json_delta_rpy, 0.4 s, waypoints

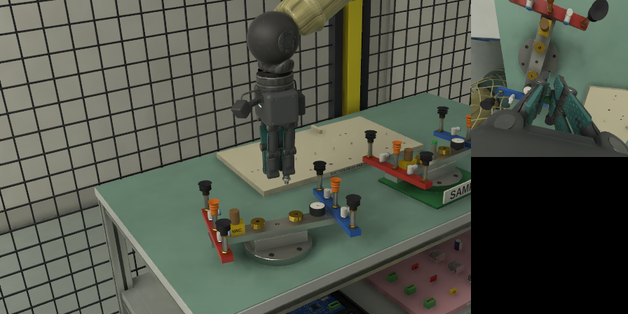R 758 152 145, 0 0 -100, 76 -65 0, 10. Base. Camera 298 936 570, 53 -75 -41, -83 -55 -7

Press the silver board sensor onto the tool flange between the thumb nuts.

{"arm": {"position": {"x": -8.1, "y": 52.2, "z": -42.0}, "rotation": {"roll": 0.3, "pitch": -0.1, "yaw": -1.9}, "grip": 0.00}, "base": {"forward": -0.5, "left": 0.0, "turn_left": 0.0}}
